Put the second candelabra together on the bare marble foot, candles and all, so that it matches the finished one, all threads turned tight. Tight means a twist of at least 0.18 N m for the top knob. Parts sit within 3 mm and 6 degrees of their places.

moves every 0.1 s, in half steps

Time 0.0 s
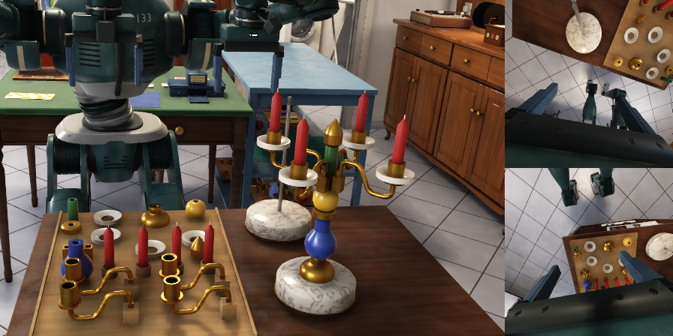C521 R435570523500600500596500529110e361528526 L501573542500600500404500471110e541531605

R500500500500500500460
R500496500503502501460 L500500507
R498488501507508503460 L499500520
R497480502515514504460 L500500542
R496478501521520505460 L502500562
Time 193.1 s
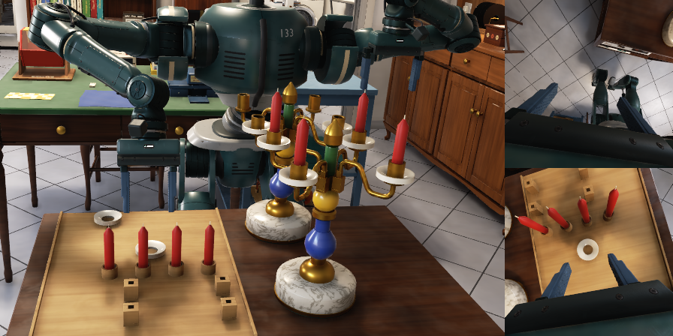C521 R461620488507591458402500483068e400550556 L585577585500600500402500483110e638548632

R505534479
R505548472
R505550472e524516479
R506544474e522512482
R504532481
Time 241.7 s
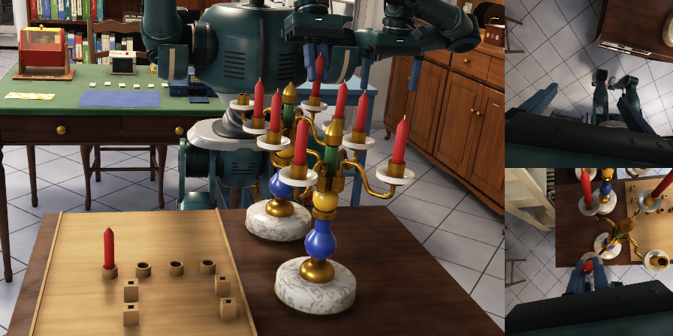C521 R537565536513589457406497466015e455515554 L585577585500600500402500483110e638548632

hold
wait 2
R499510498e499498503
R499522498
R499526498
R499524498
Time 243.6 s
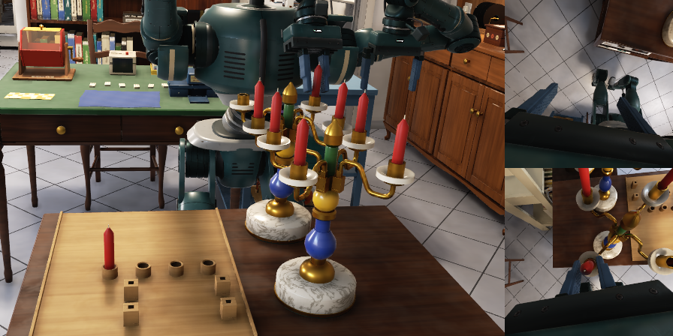C521 R537570537512589457406496466031e455515554 L585577585500600500402500483110e638548632

R478468542
R465460551
R451464534
R439476506502500499500
R428492467
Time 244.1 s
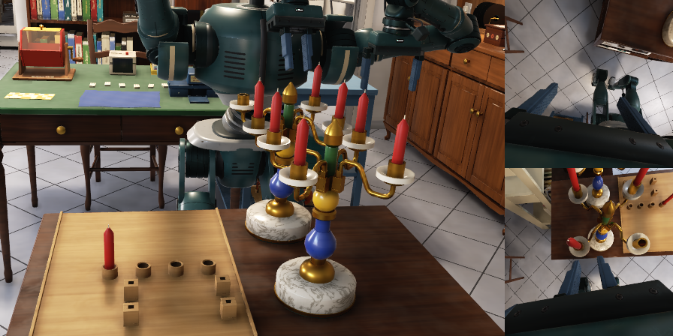C521 R526561545513589457406497466031e445511557 L585577585500600500402500483110e638548632

R422506437
R421514424e416534490
R421516421e419536495
R422520422502500499500e426540498
R423526420e430546500
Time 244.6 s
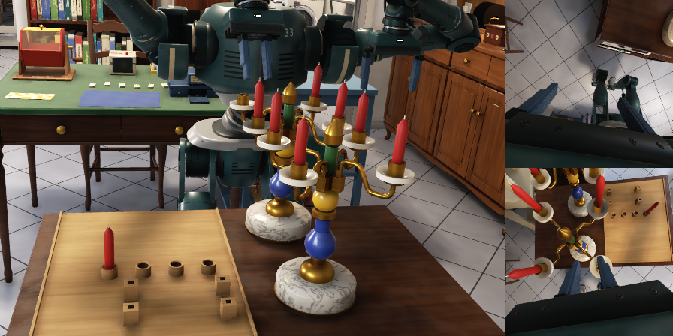C521 R505565526514590458406498465031e423521555 L585577585500600500402500483110e638547632

R424530421e437544504
R425534423
R426538425
R426544425
R430550427502500499500
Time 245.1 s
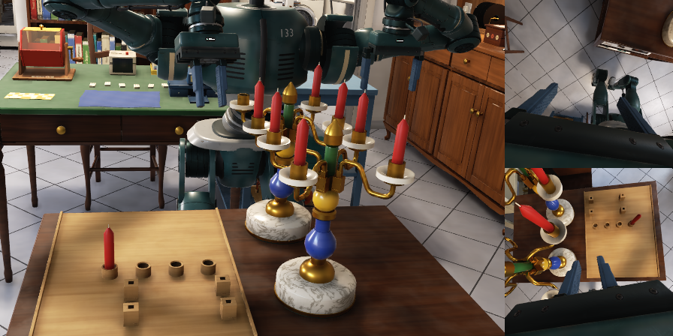C521 R484575506514590459406498465031e407533557 L584577585500600500402500483110e638548632

R431554428
R433558432
R435562433
R436564435500502500500e486532500
R436566435e490528500
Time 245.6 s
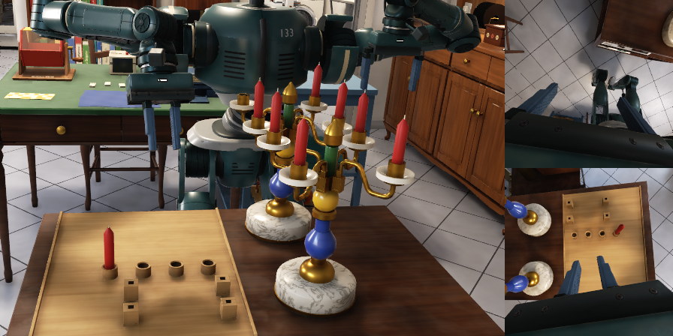C521 R466591487514590460406499465031e400545557 L585577585500600500402500483110e638547632

R437566434e493528497
R438564436500500500500
R441560439
R447556444
R463540460499500498500
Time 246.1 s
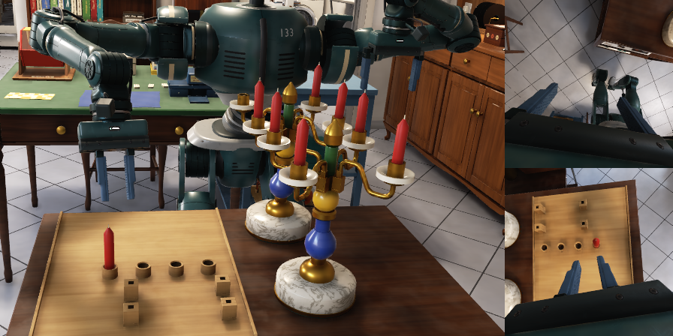C521 R449608471514591460406499465031e401553555 L584577585500600500402500483110e638547632

R479522476
R490508490
R498502497
hold
hold
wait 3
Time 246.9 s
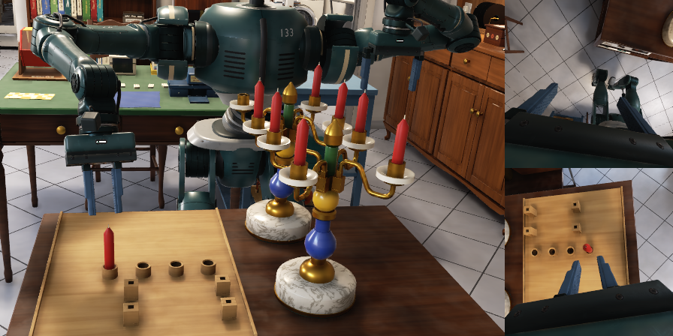C521 R446611467514590460406500465031e401554555 L585577585500600500402500483110e638547632

R502508496
R505518489
R510536479
R512550472
R511552470
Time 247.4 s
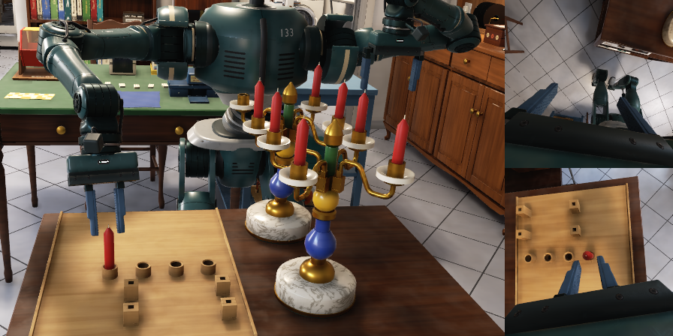C521 R448620463514591460406500465031e405558551 L585577585500600500402500483110e638547632

R509546474
R506534481500500500500
R504522488
R503510493
hold
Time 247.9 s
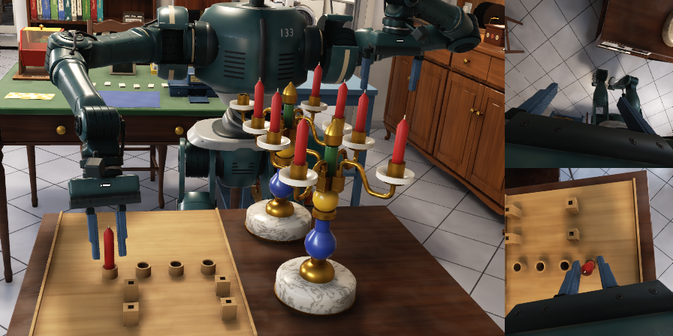C521 R449627459515591460406500465031e410562548 L585577585500600500402500483110e638547632

hold
R498498501500500500469
hold
R500500500
hold
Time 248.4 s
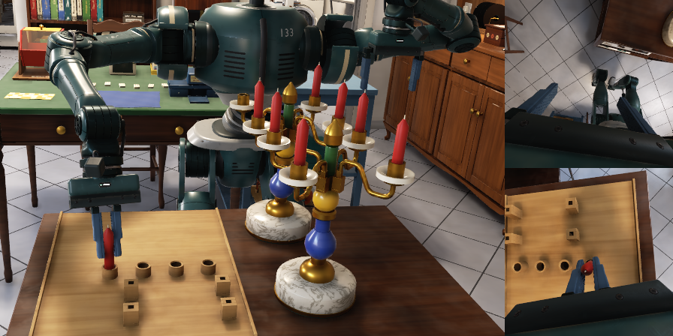C521 R449626459514591460406500465015e410562548 L585577585500600500402500483110e638547632

hold
hold
R500486500
R501470502
R501452502
R505438507
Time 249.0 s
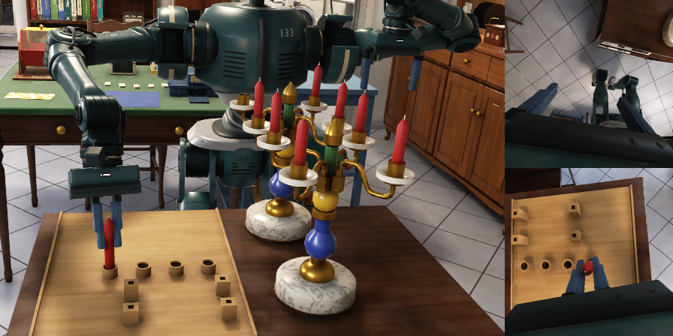C521 R449621459514591460406500465015e409559548 L585577585500600500402500483110e638547632

R514422524e486460512
R525414543e479454519
R535414558e477456523
R540420565e478460525
R542422568e481462525
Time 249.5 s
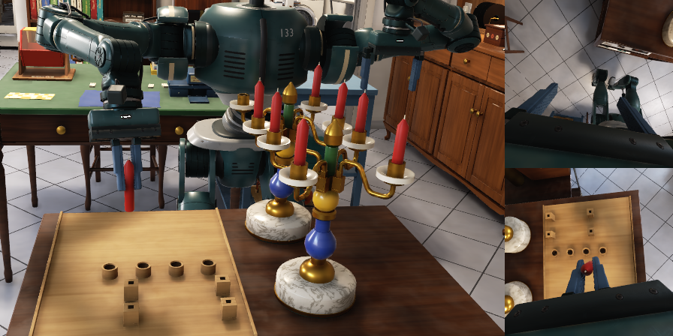C521 R457598471515590460406500465015e404548553 L585577585500600500402500483110e638547632

R542424568501500497500
R544424571
R544426574
R548432576500500500500
R550436580
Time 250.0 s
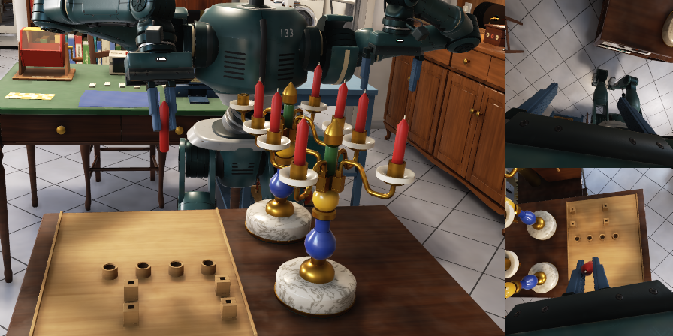C521 R469578490516590459406501466015e402539558 L585577585500600500402500483110e638548632

R551444581
R554448585e511462509
R556454588e516458509
R555458591499500498500
R557464590
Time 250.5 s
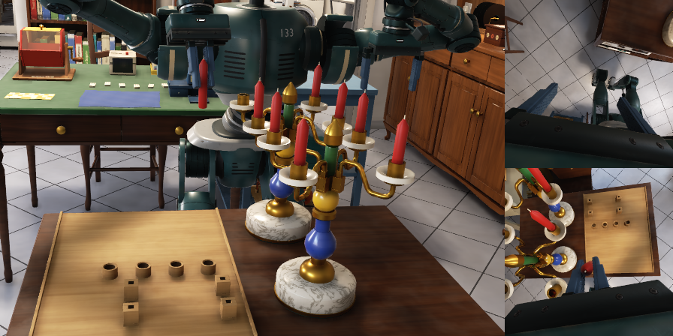C521 R484565513516589458406501466015e405529561 L585577585500600500402500483110e638547632

R554470589
R554476585
R549482578
R536488555501498497500
R521492534e515480507
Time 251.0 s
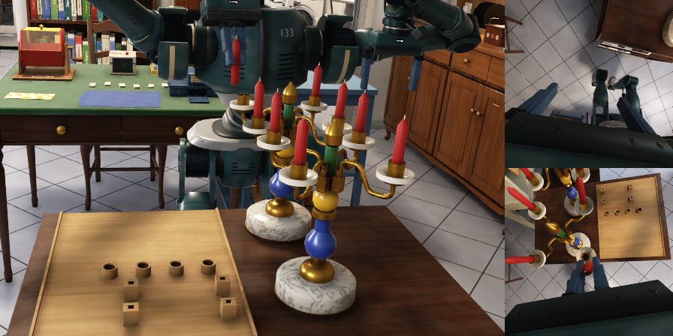C521 R497558534517589458406502466015e413520561 L585577585500600500402500483110e638547632

R510496515
R503498505500500500500
hold
hold
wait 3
R504500492
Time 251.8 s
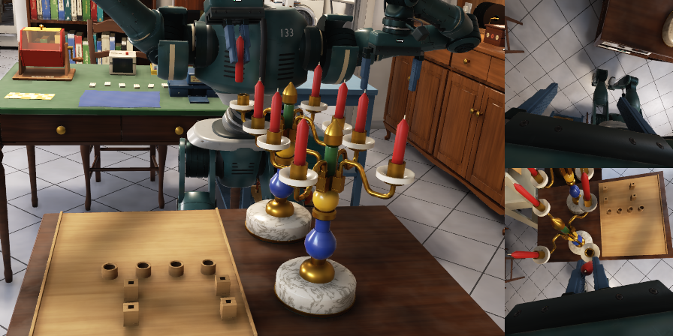C521 R498558536518589458406502465015e414519562 L585577585500600500402500483110e638547632

R506500484
R509504474
R510506469
R507512475
R505518489
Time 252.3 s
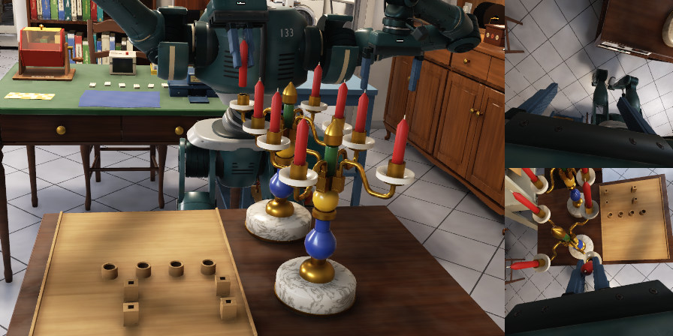C521 R500559530517589459406502465015e416520559 L585577585500600500402500483110e638547632

R502520496
R502520499
R500518500
R500514500
R500508500
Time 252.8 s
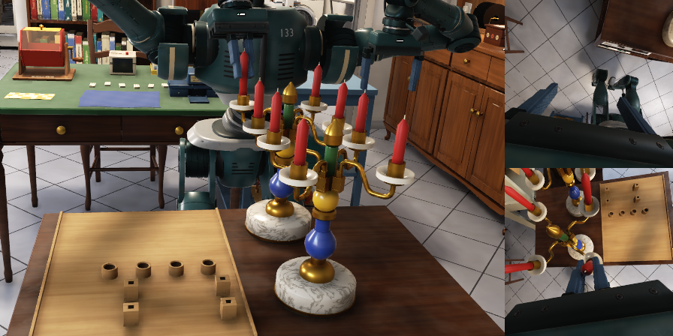C521 R500564529518589458406502465015e416522558 L585577585500600500402500483110e638547632

hold
hold
hold
R500510500
R500520500
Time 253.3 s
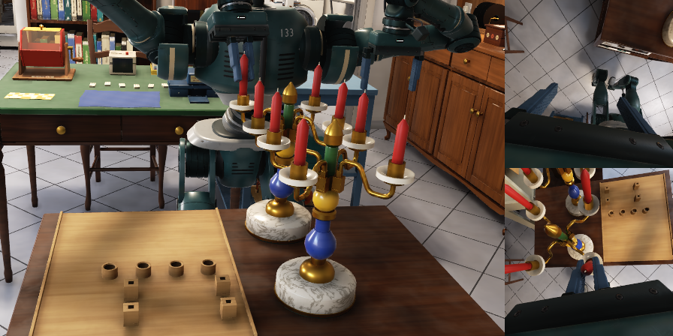C521 R501566529518589458406502465015e416522558 L585577585500600500402500483110e638547632

R502526499
R502524499
R500516500
hold
hold
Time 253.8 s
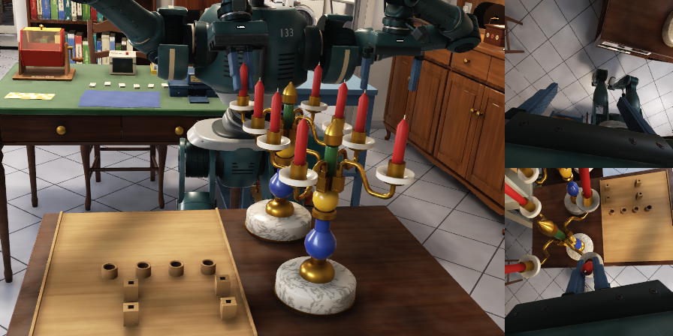C521 R501570529518589458406502465015e416524557 L585577585500600500402500483110e638547632

R500502500500500500513
hold
hold
hold
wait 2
R497494509
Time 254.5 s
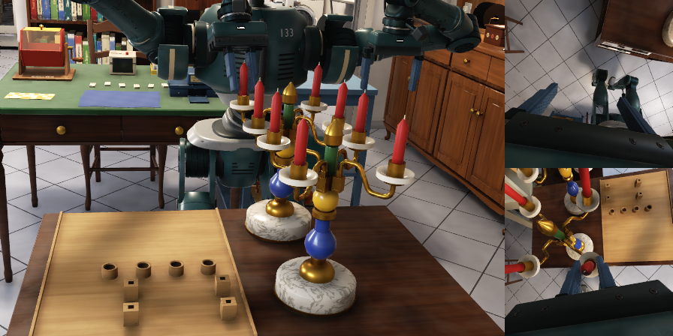C521 R501570529518589458406502465028e416524557 L585577585500600500402500483110e638547632

R491486526
R482472549e482480527
R473458567
R471440574
R471430574
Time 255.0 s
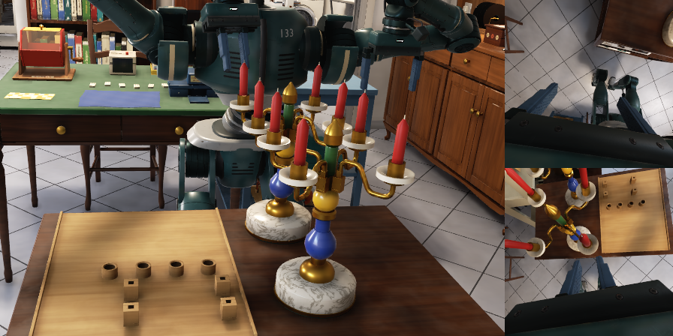C521 R496561543518589458406503465028e411519564 L585577585500600500402500483110e638548632

R474428569
R478434559501500502500
R483450543
R489470527
R495486513
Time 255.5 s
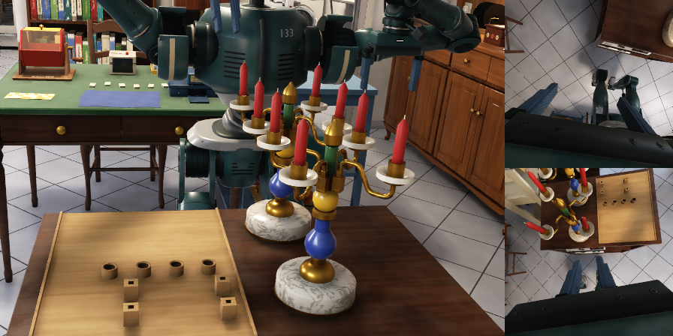C521 R491546557518589458406502465028e408514571 L585577585500600500402500483110e638548632

hold
hold
hold
hold
hold
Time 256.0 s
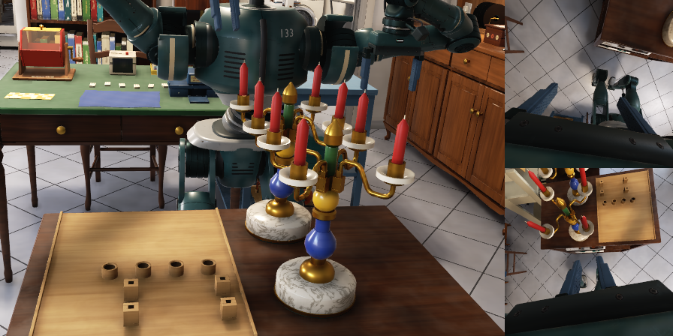C521 R490545557518589458406502465028e408514572 L585577585500600500402500483110e638548632

hold
hold
hold
hold
hold
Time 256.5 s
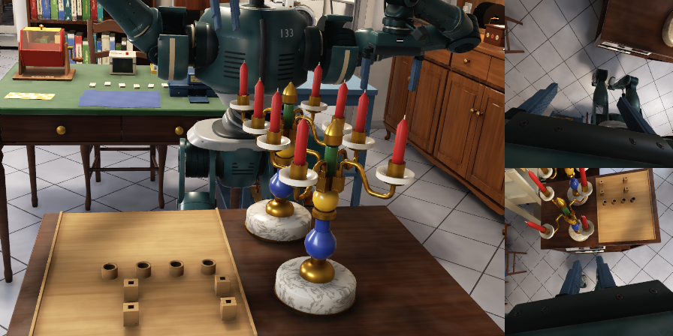C521 R490545557518589458406502465028e408514572 L585577585500600500402500483110e638548632

done
